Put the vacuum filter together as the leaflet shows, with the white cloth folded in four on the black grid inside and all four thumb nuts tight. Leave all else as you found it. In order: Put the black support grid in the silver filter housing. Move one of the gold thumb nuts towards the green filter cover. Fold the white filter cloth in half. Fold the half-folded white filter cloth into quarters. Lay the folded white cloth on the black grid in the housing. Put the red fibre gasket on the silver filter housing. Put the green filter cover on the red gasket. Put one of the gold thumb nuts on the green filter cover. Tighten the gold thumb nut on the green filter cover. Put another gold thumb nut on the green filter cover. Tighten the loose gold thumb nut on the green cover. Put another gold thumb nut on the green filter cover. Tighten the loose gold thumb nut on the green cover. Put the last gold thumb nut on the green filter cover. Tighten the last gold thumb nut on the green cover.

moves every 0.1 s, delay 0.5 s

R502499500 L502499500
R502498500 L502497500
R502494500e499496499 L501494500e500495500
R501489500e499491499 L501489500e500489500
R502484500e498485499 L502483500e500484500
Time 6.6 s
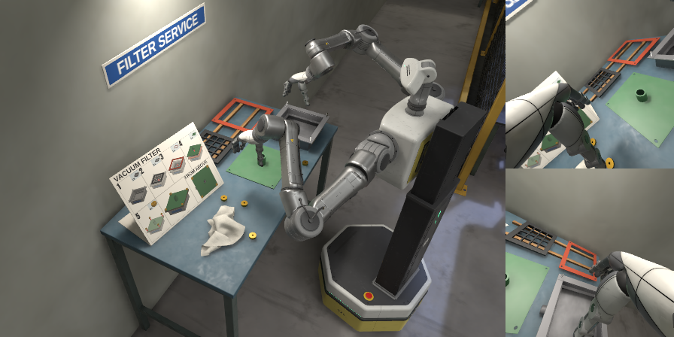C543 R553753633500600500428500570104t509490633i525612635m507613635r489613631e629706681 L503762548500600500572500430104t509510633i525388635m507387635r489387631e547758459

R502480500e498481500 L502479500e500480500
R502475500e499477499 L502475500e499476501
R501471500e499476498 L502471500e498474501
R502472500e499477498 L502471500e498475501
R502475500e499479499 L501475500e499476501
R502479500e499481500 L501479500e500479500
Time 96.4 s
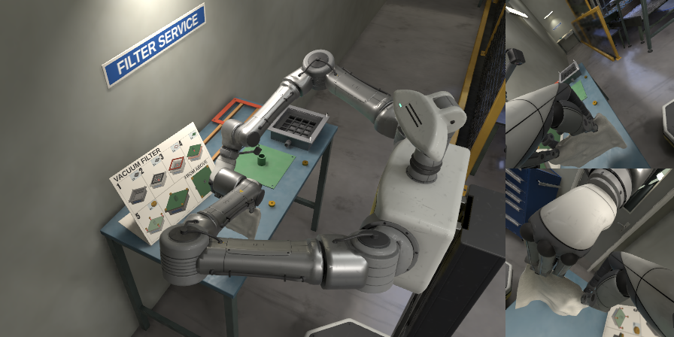C543 R482758488500600500454500411000t517540635i518555636m507548568r489547560e561670549 L504759476500600500454500411000t518453635i517438637m507451568r489454560e471680374

Rt504533485 Lt504466484
Rt504533485 Lt504466484
Rt504533485 Lt504466484
Rt504533485 Lt504466484
Rt504533485 Lt504466484
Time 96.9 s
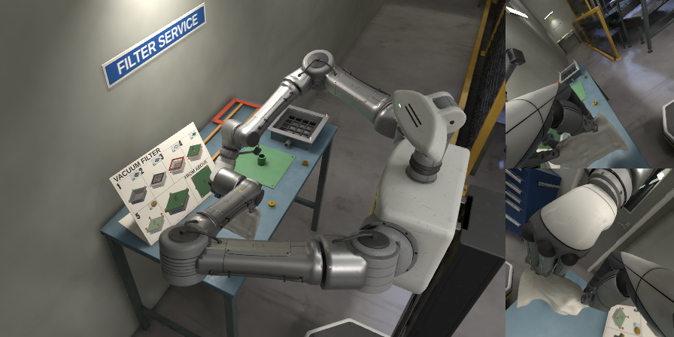C543 R482758488500600500454500411000t517540635i518555636m507548568r489547560e561670549 L504758476500600500454500411000t518453635i517438637m507451568r489454560e471680374

Rt504533485 Lt504466484
Rt504533485 Lt504466484
Rt504533485 Lt504466484
Rt504533485 Lt504466484
Rt504533485 Lt504466484
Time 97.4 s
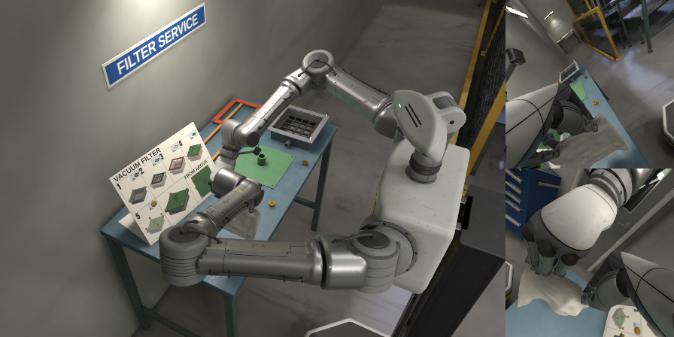C543 R482758488500600500454500411000t517540635i518555636m507548568r489547560e561670549 L504758476500600500454500411000t518453635i517438637m507451568r489454560e471680374

Rt504533485 Lt504466484
Rt504533485 Lt504466484
Rt504533485 Lt504466484 B500497500
Rt504533485 Lt504466484 B501491500
Rt504533485 L502499500t504466484 B502482500
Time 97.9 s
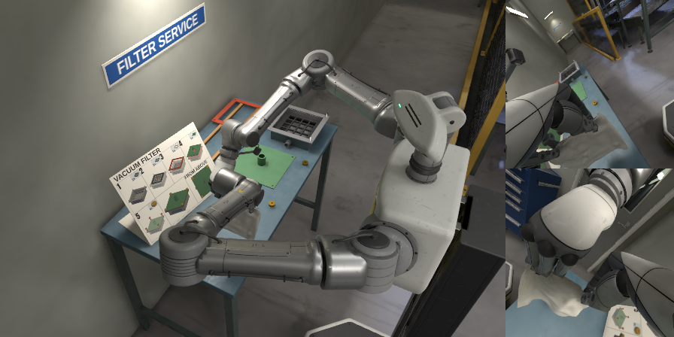C543 R482758488500600500454500411000t517540635i518555636m507548568r489547560e561670549 L504758476500600500454500411000t518453635i517438637m507451568r489454560e471680374

Rt504533485 Lt504466484 B503474500
Rt504533485 Lt504466484 B504467500
Rt504533485 Lt504466484 B505460500
Rt504533485 Lt504466484 B506453500
Rt504533485 Lt504466484 B507447500
Rt504533485 Lt504466484 B507442499
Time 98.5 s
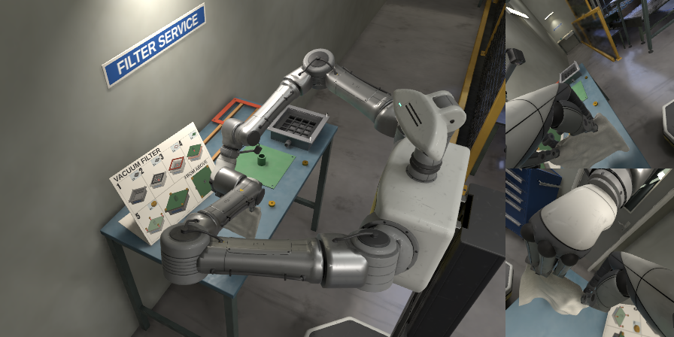C543 R483758491500600501454501411000t517540635i518555636m507548568r489547560e563670555 L505758479500600501454501411000t518453635i517438637m507451568r489454560e473680380

Rt504533485 Lt504466484 B508438499
Rt504533485 Lt504466484 B508433499
Rt504533485 Lt504466484 B509430500
Rt504533485 Lt504466484 B509427500
R502499500t504533485 Lt504466484 B509426499
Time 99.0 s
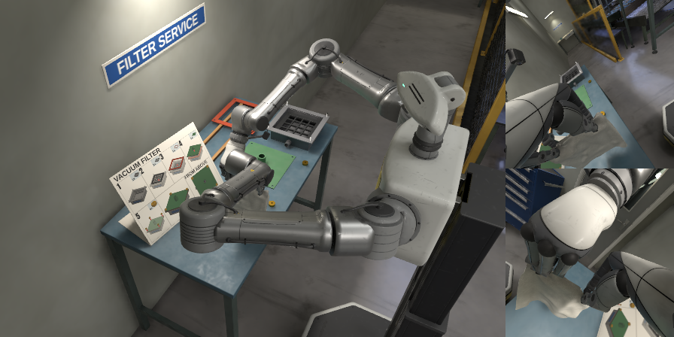C543 R490758511500600500454500411000t517540635i518555636m507548568r489547560e570670572 L513758499500600500454500411000t518453635i517438637m507451568r489454560e480680397

Rt504533485 Lt504466484 B509424499
Rt504533485 Lt504466484 B509425499
Rt504533485 Lt504466484 B510426500
Rt504533485 Lt504466484 B509428500
Rt504533485 Lt504466484 B509430500
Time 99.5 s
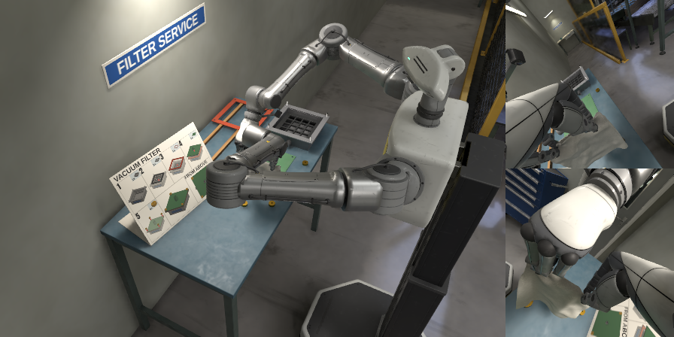C543 R504758547500600500454500411000t517540635i518555636m507548568r489547560e585670612 L526758536500600500453500411000t518453635i517438637m507451568r489454560e494680437

Rt504533485 Lt504466484 B508434499
Rt504533485 Lt504466484 B508438499
Rt504533485 Lt504466484 B507443500
Rt504533485 Lt504466484 B506449500
Rt504533485 Lt504466484 B505455500
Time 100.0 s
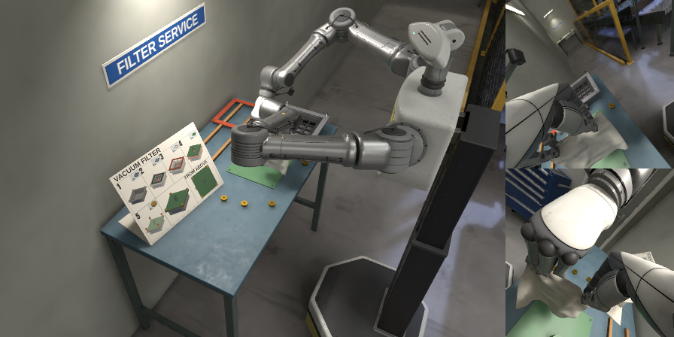C543 R517759584500600500454500411000t517540635i518555636m507548568r489547560e598670647 L540758572500600500453500412000t518453635i517438637m507451568r489454560e508680473

Rt504533485 Lt504466484 B505461499
Rt504533485 Lt504466484 B504468500
Rt504533485 Lt504466484 B503476500
Rt504533485 Lt504466484 B502484500
Rt504533485 Lt504466484
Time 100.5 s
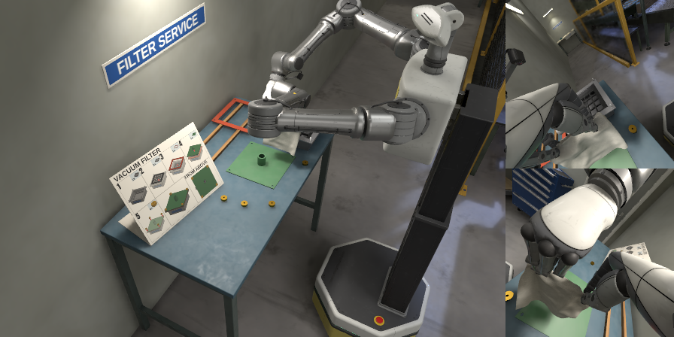C543 R527759610500600500453500412000t517540635i518555636m507548568r489547560e607670670 L550758598500600500453500412000t518453635i517438637m507451568r489454560e516680495

Rt504533485 Lt504466484
Rt504533485 Lt504466484
Rt504533485 Lt504466484
Rt504533485 Lt504466484
Rt504533485 Lt504466484
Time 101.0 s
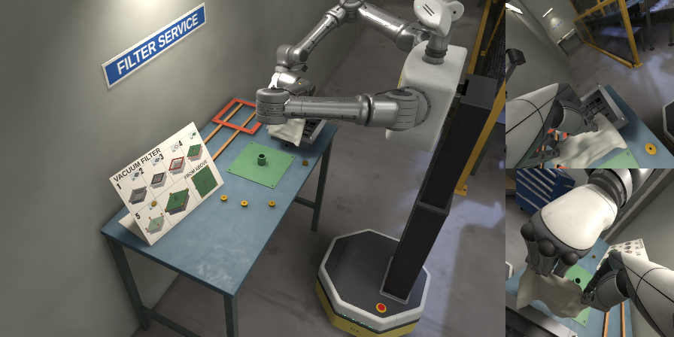C543 R533759625500600500453500412000t517540635i518555636m507548568r489547560e612670685 L555758613500600500453500412000t518453635i517438637m507451568r489454560e521680510

Rt504533485 Lt504466484
Rt504533485 Lt504466484
Rt504533485 Lt504466484
Rt504533485 Lt504466484
Rt504533485 Lt504466484
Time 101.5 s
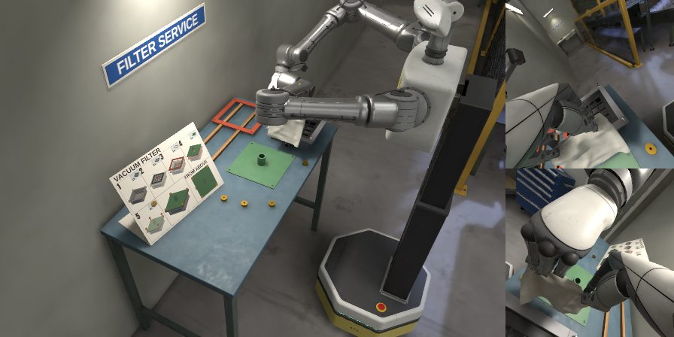C543 R533758624500600500453500412000t517540635i518555636m507548568r489547560e612670684 L555758612500600500453500412000t518453635i517438637m507451568r489454560e521680510

Rt504533485 Lt504466484
Rt504533485 Lt504466484
Rt504533485 Lt504466484
Rt504533485 Lt504466484
Rt504533485 Lt504466484
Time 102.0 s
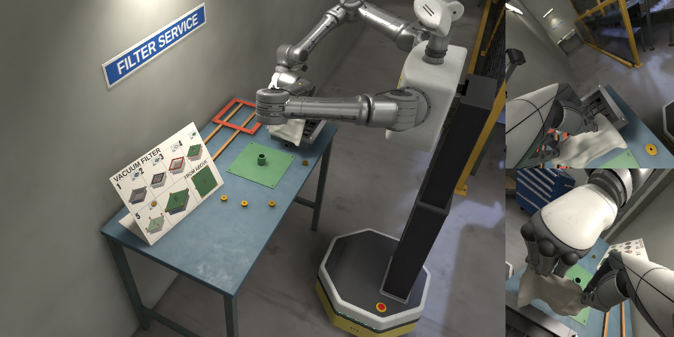C543 R533758624500600500453500412000t517540635i518555636m507548568r489547560e612670685 L555758612500600500453500412000t518453635i517438637m507451568r489454560e521680510

Rt504533485 Lt504466484
Rt504533485 Lt504466484
Rt504533485 Lt504466484
Rt504533485 Lt504466484
Rt504533485 Lt504466484
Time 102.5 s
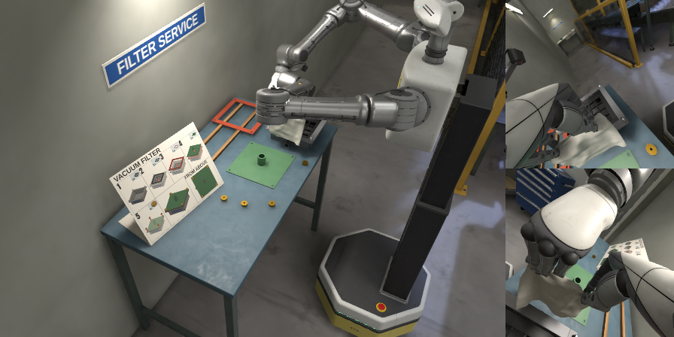C543 R533758624500600500453500412000t517540635i518555636m507548568r489547560e612670684 L555758612500600500453500412000t518453635i517438637m507451568r489454560e521680510

Rt504533485 Lt504466484
Rt504533485 Lt504466484
R502501502t504533485 L502501502t504466484
R503505507t504533485 L503505507t504466484
R506510514499500500500t504533485 L506510514t504466484
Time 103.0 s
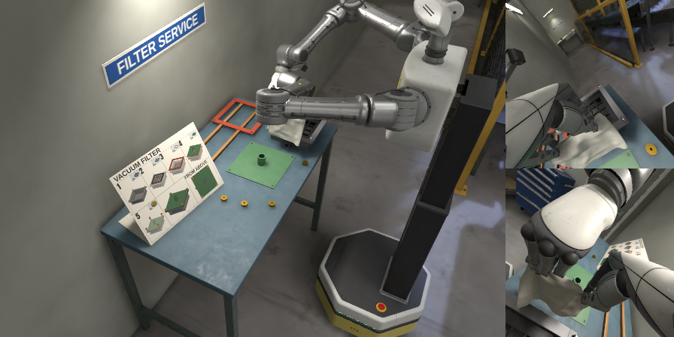C543 R533758624500600500453500412000t517540635i518555636m507548568r489547560e612670684 L555758612500600500453500412000t518453635i517438637m507451568r489454560e521680510

R510516521498500501500t504533485 L511516521498500501500t504466484
R514519527498500501500t504533485 L515519526t504466484
R516520528498500501500t504532485e518520513 L517520528498500502500t504466484
R517521528498500501500t504532485e517519512 L517520527t504466484
R516521526498500501500t504532485 L516521526499500501500t504466484
